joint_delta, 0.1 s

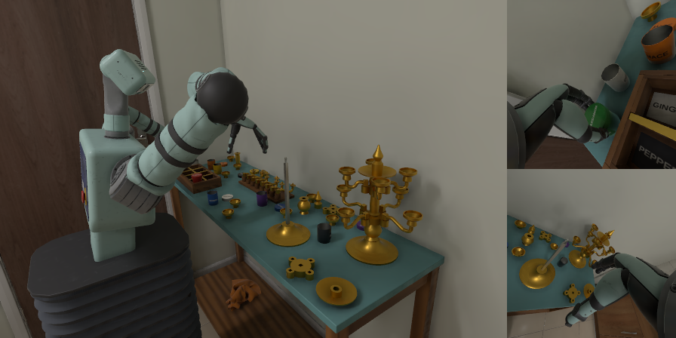R joints -35 139 87 129 145 -125 155, 359 -196 334, 0 0 -100, 82 -57 1, 81, tips 13 -10 103, 18 89 104, 3 90 105. L joints 96 105 -126 90 72 -46 105, 410 669 53, 0 1 -100, -43 -90 -1, 42, tips 12 -12 104, 17 -66 105, 3 -66 105. Torso joints 205. Base. Camera -51 -950 580, 46 82 -33, 86 -51 -6

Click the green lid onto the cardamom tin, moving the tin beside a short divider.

R501500500499501499500500t500500500 L503505504506501492500485t502477495i500516497m501508499 B500500500
